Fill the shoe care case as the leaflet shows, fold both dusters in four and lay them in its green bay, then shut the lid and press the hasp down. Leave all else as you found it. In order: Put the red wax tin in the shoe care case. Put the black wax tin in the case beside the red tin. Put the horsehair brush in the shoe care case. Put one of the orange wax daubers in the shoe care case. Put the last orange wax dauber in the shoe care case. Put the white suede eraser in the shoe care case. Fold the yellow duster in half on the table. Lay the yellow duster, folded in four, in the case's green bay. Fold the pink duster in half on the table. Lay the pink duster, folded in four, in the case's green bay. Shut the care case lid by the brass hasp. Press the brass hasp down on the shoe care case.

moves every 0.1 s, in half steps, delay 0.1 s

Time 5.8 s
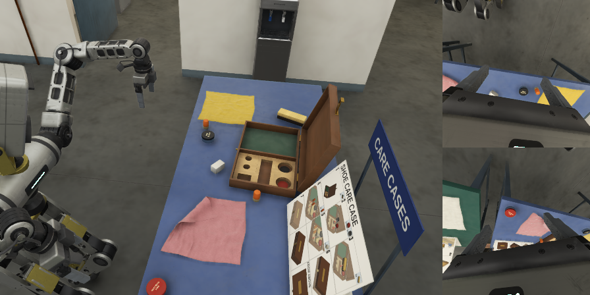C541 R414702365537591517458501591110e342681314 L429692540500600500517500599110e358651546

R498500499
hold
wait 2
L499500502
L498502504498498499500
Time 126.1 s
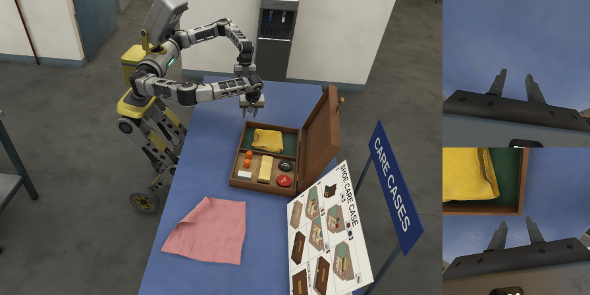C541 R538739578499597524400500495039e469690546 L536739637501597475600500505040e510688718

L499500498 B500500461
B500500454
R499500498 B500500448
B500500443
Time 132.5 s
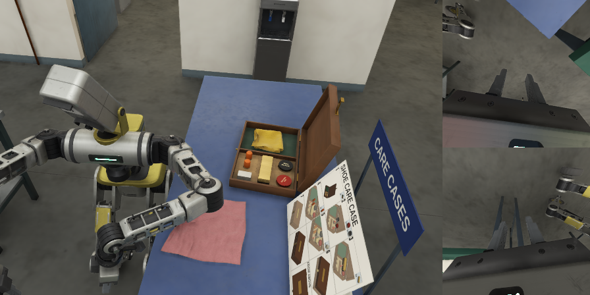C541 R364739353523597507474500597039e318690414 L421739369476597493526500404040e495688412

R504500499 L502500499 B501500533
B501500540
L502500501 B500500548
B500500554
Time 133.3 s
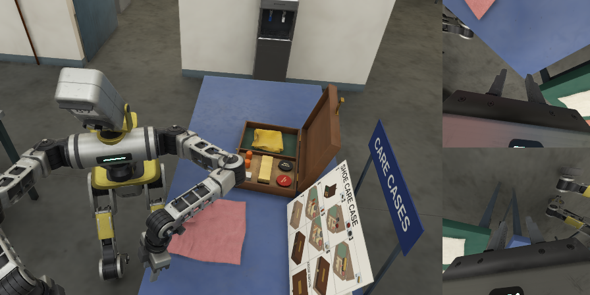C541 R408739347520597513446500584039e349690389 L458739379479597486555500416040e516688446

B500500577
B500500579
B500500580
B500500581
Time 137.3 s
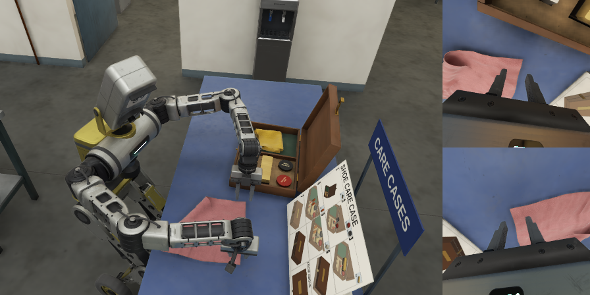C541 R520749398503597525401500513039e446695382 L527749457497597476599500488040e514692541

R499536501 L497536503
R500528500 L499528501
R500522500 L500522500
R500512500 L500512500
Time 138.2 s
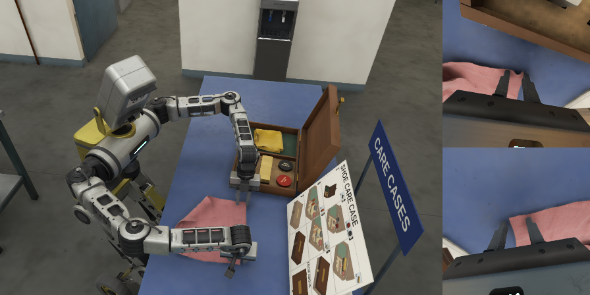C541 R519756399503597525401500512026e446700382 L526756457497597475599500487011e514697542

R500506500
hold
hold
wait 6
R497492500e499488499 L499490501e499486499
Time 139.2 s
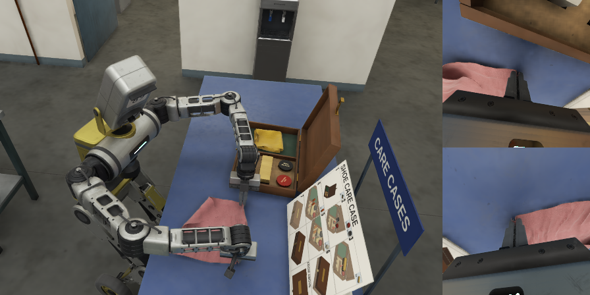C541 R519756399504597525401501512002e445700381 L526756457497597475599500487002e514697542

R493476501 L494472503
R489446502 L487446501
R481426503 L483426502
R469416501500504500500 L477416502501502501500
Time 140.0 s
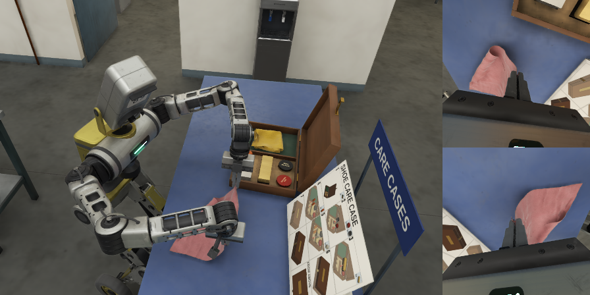C541 R506729400505597525402501518002e435686375 L517729458496597476598500482002e512684543

R418418504501514501500 L448418496500516500500
R419418506501514501500 L448418496500516500500
R419418506501514501500 L448418496501514501500
R419416506501514501500e438470491 L446418497501514501500e482456483
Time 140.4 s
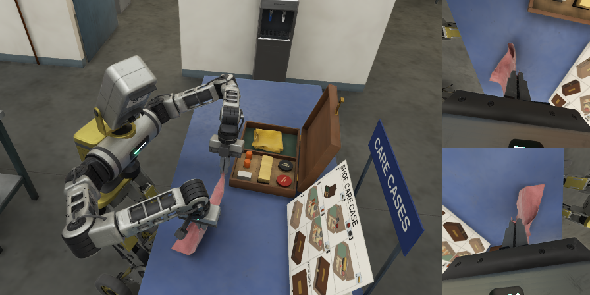C541 R488711401508597524404501529002e419680369 L505711457493597476596500471002e509676541

R419418506500514503500 L448418496500514500500e480456483
R423422507500514503500 L451422496500514500500e480460481
R433430506501512501500 L456432496500512500500e480466481
R452448503501510501500 L468452497500510500500e484476485
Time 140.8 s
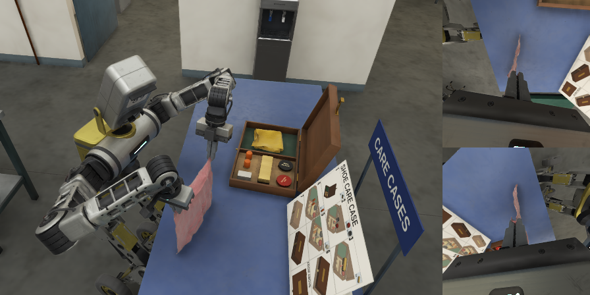C541 R471694402510597523408500539002e407674368 L494693456491597477592500461002e505667536

R470468503500506500500 L480470496
R489486502 L493486498499502501500
R496498501 L497498500
R493506504 L493508504
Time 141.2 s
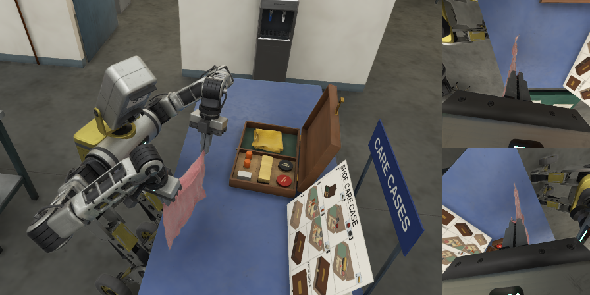C541 R465688403511597523409500542002e402672368 L490687456490597477591500458002e502663534

R490514507 L488516505
R509530498 L507530496
R533546483 L535546485
R549558477 L549556477
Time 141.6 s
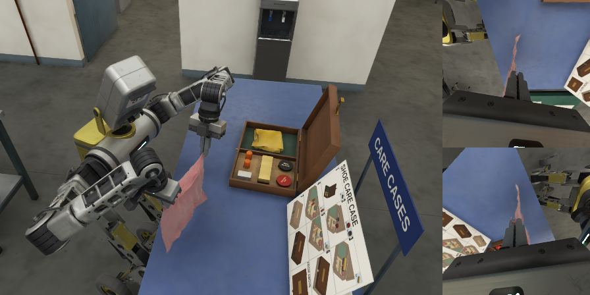C541 R466692403511597523409500542002e401674367 L491692456490597477591500458002e504665535

R554560476 L554560476
R555560475e526514499 L555560475e515528487
R558562472e527512500 L558562472e512526484
R558562472 L558562472
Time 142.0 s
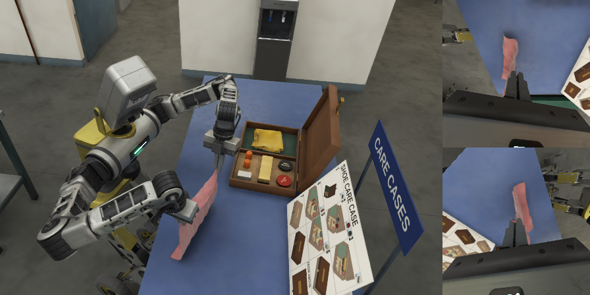C541 R478706397510597523409500542002e407678366 L503705450489597477591500458002e507672532

R559562473 L559562473
R561560472 L561560472
R561558472 L561558472
R558556472 L559556473
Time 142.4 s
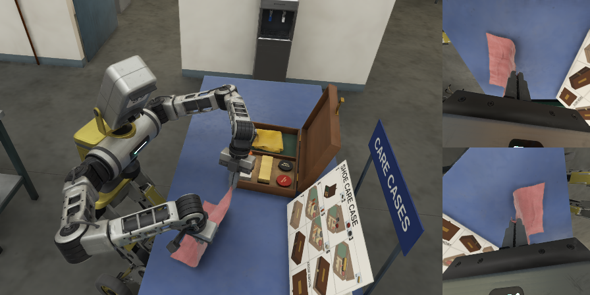C541 R491719391510597523409500542002e415682367 L516719444489597477591500458002e510680527

R555554475e543516512 L555554475
R542540481e532508512 L541540480
R526524487 L526524487
R512510495 L512510495
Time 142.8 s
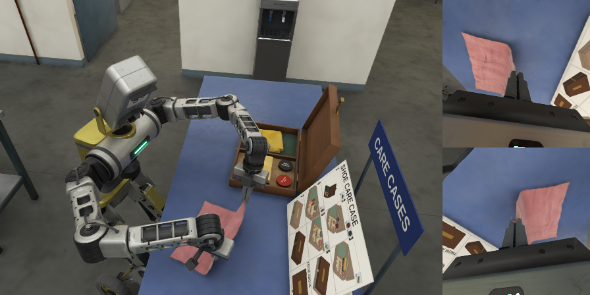C541 R502730386510597523409500542002e424686369 L527729439489597477591500458002e511686520

hold
hold
hold
hold
R488500505 L486502505
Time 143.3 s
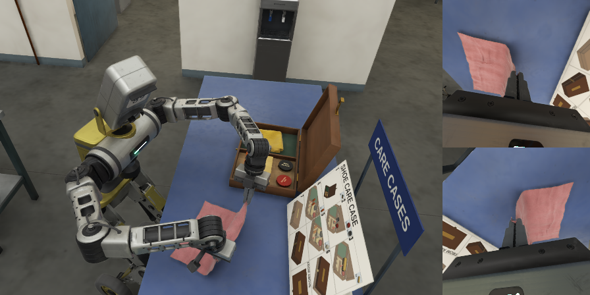C541 R503730386511597523409500542002e425686370 L527730439490597477591500458002e511687519

R472502511 L470504511e503490519
R452504522 L449506521
R436508531500498503500 L432508532501498501500
R427516533 L426516537
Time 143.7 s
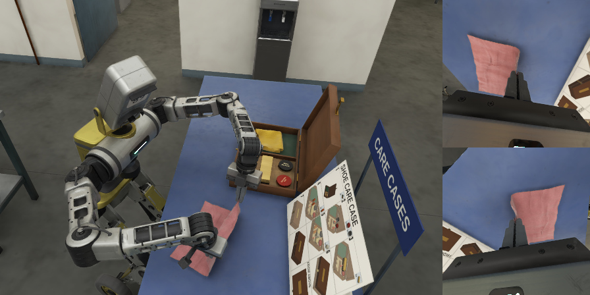C541 R495731389511597522409500542002e420687367 L519731442490597477591500458002e512686524

R429524532501498501500 L426524534
R436534528e446512484 L433536530e503502533
R443542527500498500500 L441542527500498500500
R449546524 L446546524
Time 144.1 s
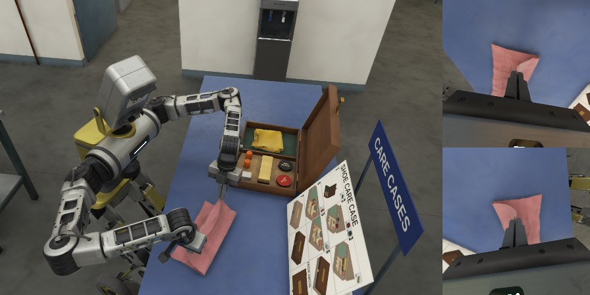C541 R480737396510597523409500541002e407690363 L504738449490597477591500459002e513686533

R455550519501498501500 L452552522
R470552511 L470550514
R486550505 L485548508
R499540501 L496542501
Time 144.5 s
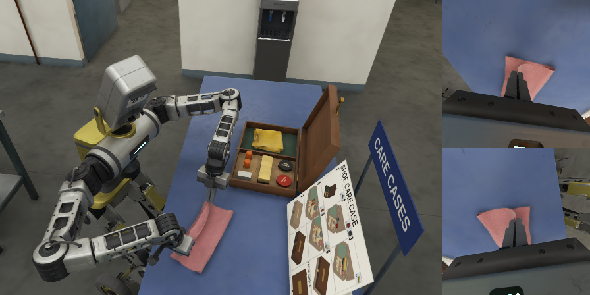C541 R472749400509597523408499540002e400694361 L495748453490597477592500460002e513690537

R501530499499500499515 L501532499500498500515
R501518499 L501516499
R500506500500500500500 L500506500
hold
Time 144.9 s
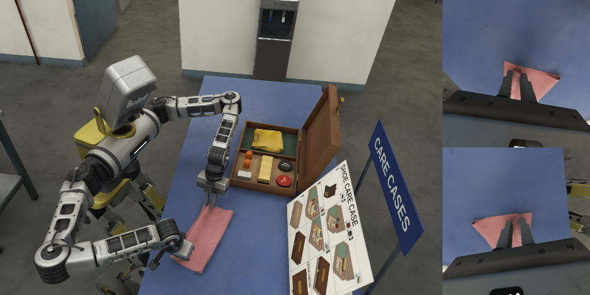C541 R472754399510597523408500540017e399697361 L495754453490597477592500461017e514694536

hold
hold
R499500501500500500509 L499498501500500500509
R490500504 L488500505
R477500510 L477500510e497488500
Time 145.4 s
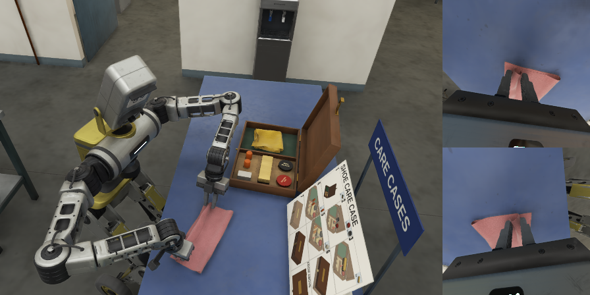C541 R471754400509597523408500539026e400697361 L495754453490597477592500461026e514694536

R462500515 L464500516
R454498520 L455498519
R458482519e466492501 L459482518
R470466514 L470466514
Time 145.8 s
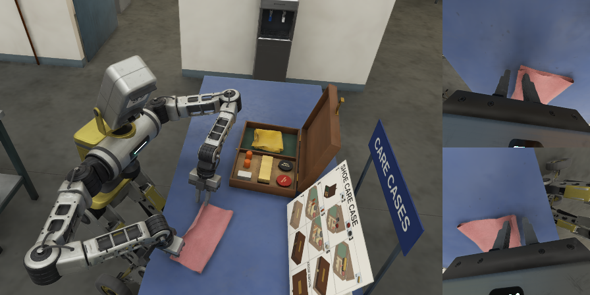C541 R463754403510597523408500540026e393698360 L486754457490597477592500461026e514692538

R483462508 L481464509
R493470504501498501529 L491468502
R505484509499492501500 L499470501
R516494518497484500500 L504468504501498501524
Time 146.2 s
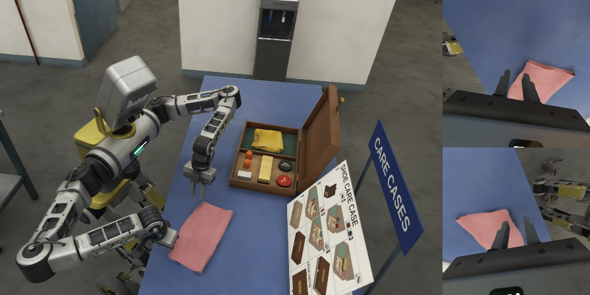C541 R460746405509597523408500538046e390695361 L483746459491597477592500461026e513688539

R531498531496470501500 L520464531503484500500
R543498545494456503500 L538460557503468500500
R549498555491448502500 L551460578503458500500e479482594
R551498557492446500500 L555460585503452500500e472486600
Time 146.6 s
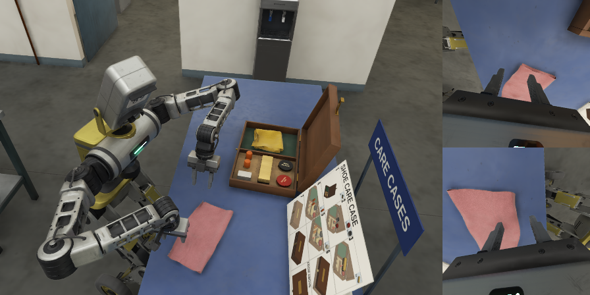C541 R467746413502598520401500513055e403692362 L489738467494597477597501477050e511685547

R552496555493446498500 L555460588503450500500e465492596
R552496555493448498500 L558460588503452500500
R549498555492448497500 L558460588503452500500
R549498555492446497500e580486550 L556460587503452500500
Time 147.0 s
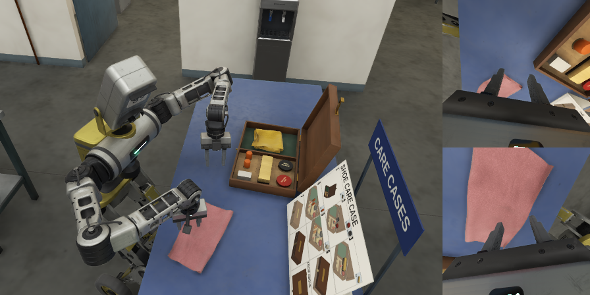C541 R479745425496599514404500472055e425689369 L501729487502597478599501514050e504683568

R552498555493446495500 L554462584504454499500
R552498555492448494500 L548466578504458499500
R551498554493448493500 L537474556503470500500
R551496554495446494500 L522484534503482500500
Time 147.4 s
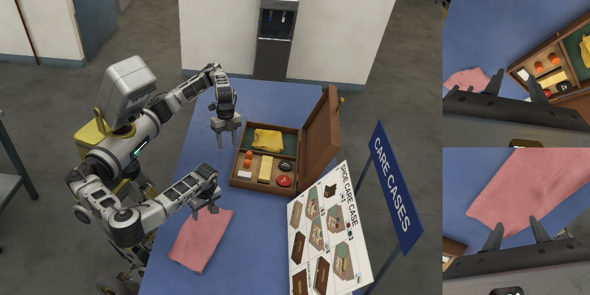C541 R490745438495600505424500436055e442687381 L512721504509598482589500546050e496686582

R550498552496448493500e549496558 L511494515503490500500
R545498551496452493500
R535498536497464494500 L500500500500500500500
R522498521499478496500
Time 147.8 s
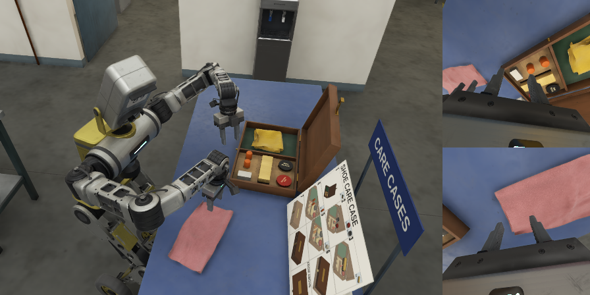C541 R501744450498600500455500411055e454687395 L514719508510598483586500551050e494686584

R509500510500490497500
R503500503
hold
hold
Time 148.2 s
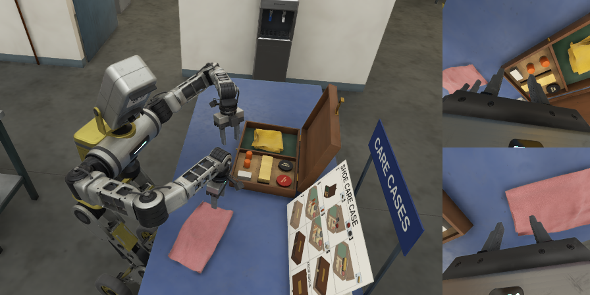C541 R503744451500600500459500409055e455687396 L514719507510598483586500551050e494686584

hold
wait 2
R499510499497500500500
R497520497
R497534494497502500500
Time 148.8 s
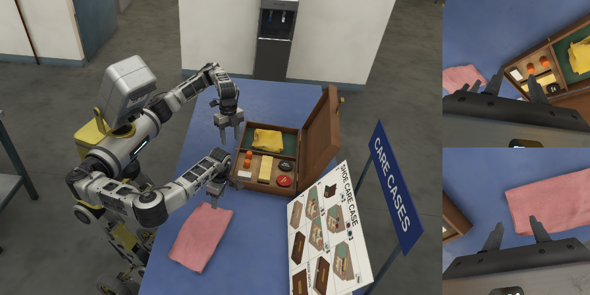C541 R502745451500600500459499409055e455687397 L514719507510598483586500551050e494686584

R496542493499504501500
R497540494499502501500
R497534497
R500528500e501504501
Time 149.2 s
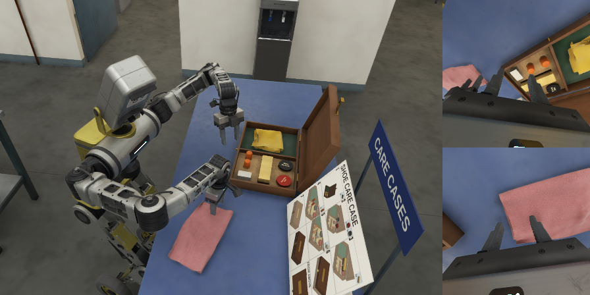C541 R502753449499600498458498409055e456691396 L514719507510598483586500551050e494686584

R500522500e501504501
hold
R499506499500500500489
R497506497
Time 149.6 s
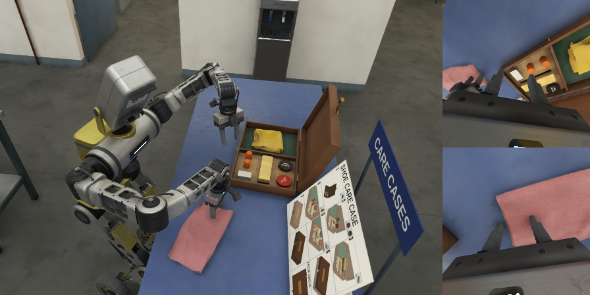C541 R502757449499600498458498409055e456692396 L514719507510598483586500551050e494687584

R495506491500500500488
R494506487
R494506487501500501490
R494506487
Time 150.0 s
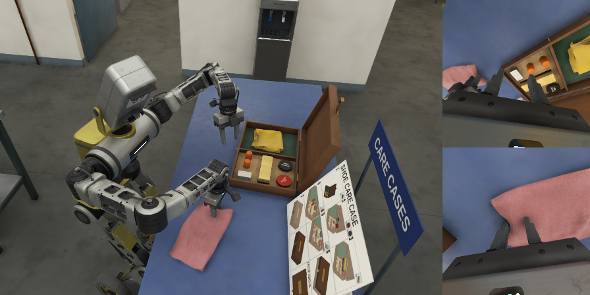C541 R501757448500600498458498409033e455692395 L514719507510598483586500551050e494687584

R495506488500500500490
R494506487500500500490
R494506487500500500493
R494506487499500501493
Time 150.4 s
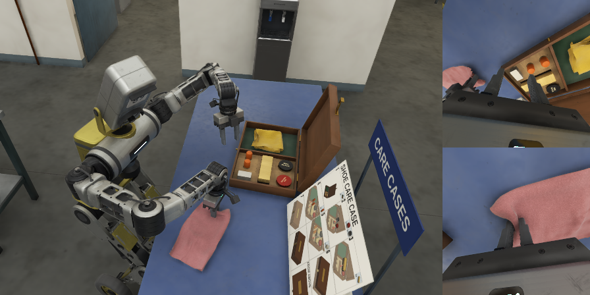C541 R500757446500600498458498409013e454692392 L514719508510598483586500551050e494687584

R494506487
R496506490
hold
hold
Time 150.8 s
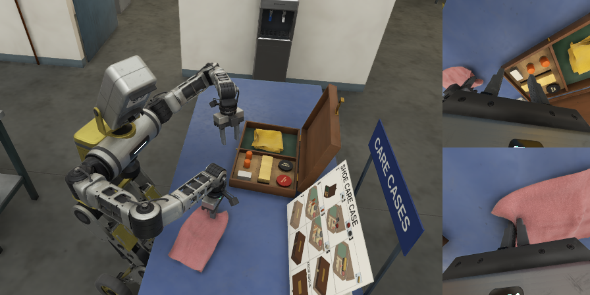C541 R499757444499600498458498409005e453692391 L514719507510598483586500551050e494687584

R499504496
R499500496
R499496499
R499488499
R497476494501500499500
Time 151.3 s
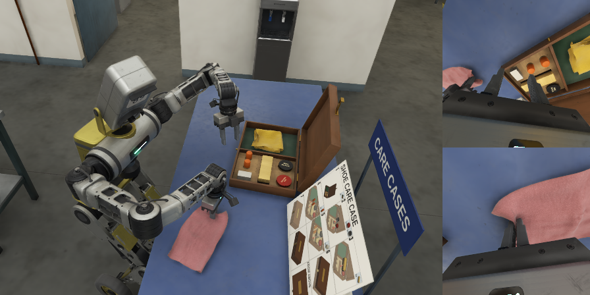C541 R499756443499600497458497409004e452692391 L514719507510598483586500551050e494687584

R495464488501500499495
R492452483503500500500
R491442478e477468483
R485440471
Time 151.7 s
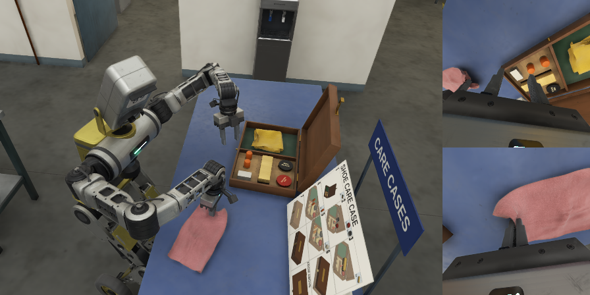C541 R498749441500600499458499409002e450689388 L514719507510598483586500551050e494687584

R482444465
R480452456501500499500
R480460454
R484470464
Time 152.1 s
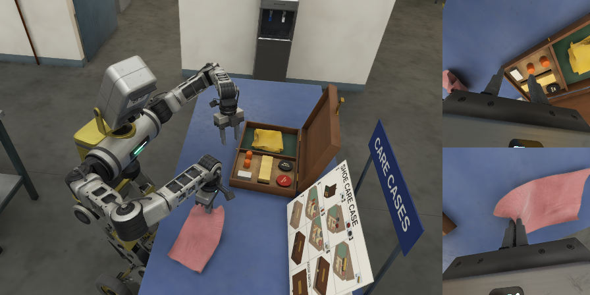C541 R494737433500600500458500409002e443683382 L514719507510598483586500551050e494687584

R488482478
R495492488
hold
hold
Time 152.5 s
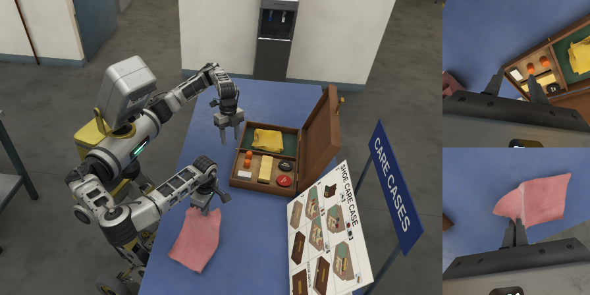C541 R491732427500600500458500409002e438682379 L514719507510598483586500551050e494687584

hold
hold
R500488497500508500500
R499472493499518501500
R495448488500528500500e487468504
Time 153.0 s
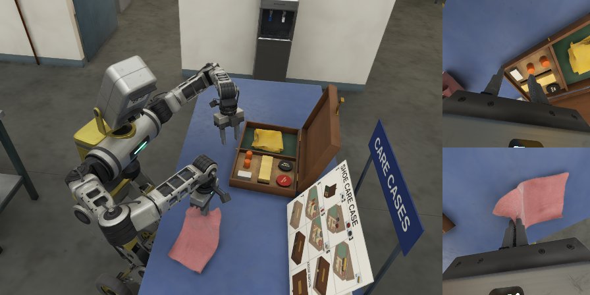C541 R491730427500600500454500411002e438682379 L514719507510598483586500551050e494687584

R491428484500538500500e480460502
R490418480501544499500e477462502
R490420480504546499500e477466502
R492428483504542496500e476470500
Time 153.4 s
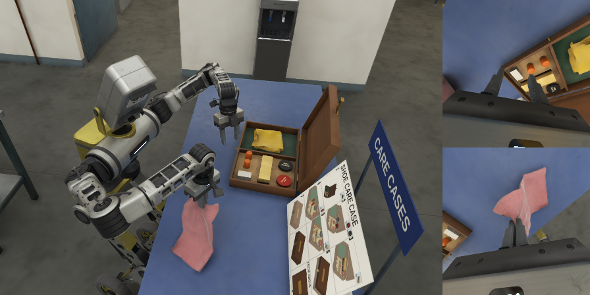C541 R489714423501600500430501429002e434674379 L514719507510598483586500551050e494687584

R494436484505538493500e476472500
R495442486505536493500
R494446487506534492500
R493450490506534489500
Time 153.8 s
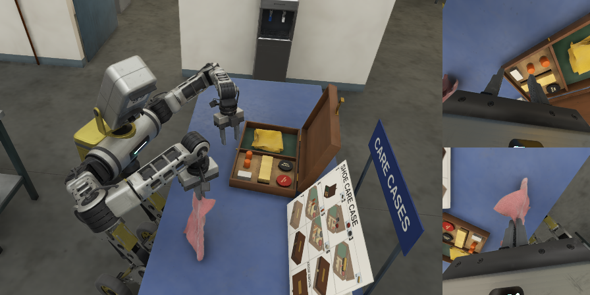C541 R488700420506600503413507452002e428668379 L514719507510598483586500551050e494687584

R493452493505536488500
R493456495502536487500
R492462500502534487500e473476503
R491468505502534487500
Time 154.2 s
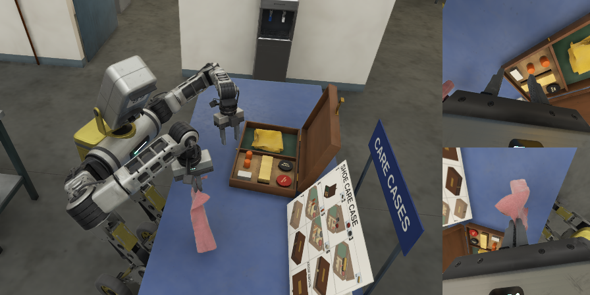C541 R486690418517599503404517477002e423665379 L514719507510598483586500551050e494687584

R490474509501536489500
R488482516501536489500
R488486519501534489500
R486490523499534487500
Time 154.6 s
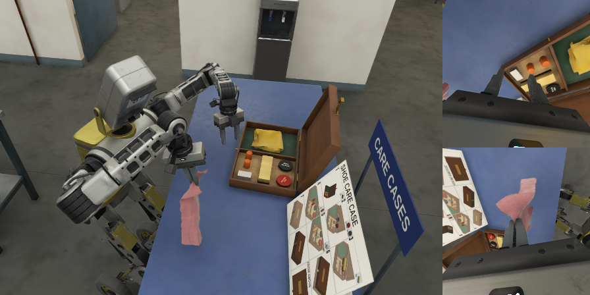C541 R484685421526597498404526504002e418660380 L514719507510598483586500551050e494687584

R486494526498536489500
R486496526498536489500e488472519
R486496526498534489500e488470522
R486496521498528491500
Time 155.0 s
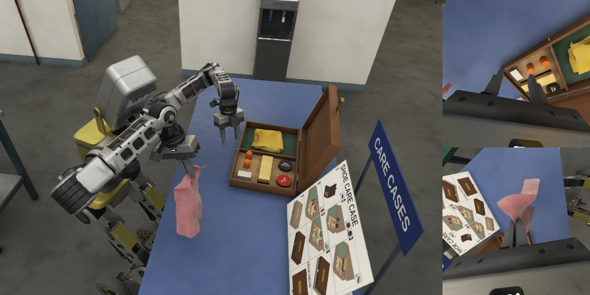C541 R481683426533594489411535529002e415655383 L514719507510598483586500551050e494687584

R491498514499520496500
R497498505499510499500
hold
hold
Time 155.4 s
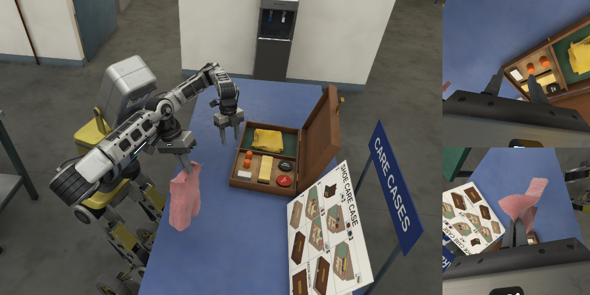C541 R479683429535592483416539539002e414651386 L514719507510598483586500551050e494687584

hold
hold
hold
hold
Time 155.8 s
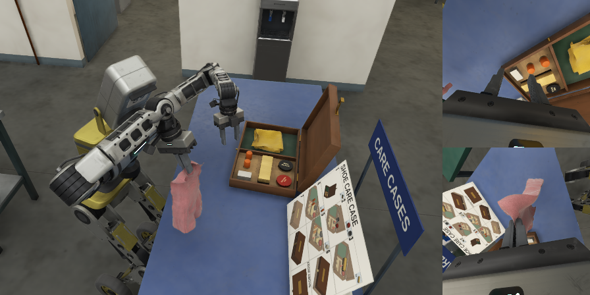C541 R479683429535592483416539539002e414651386 L514719507510598483586500551050e494687584

B500500503
B500500510
B500500519
B500500528
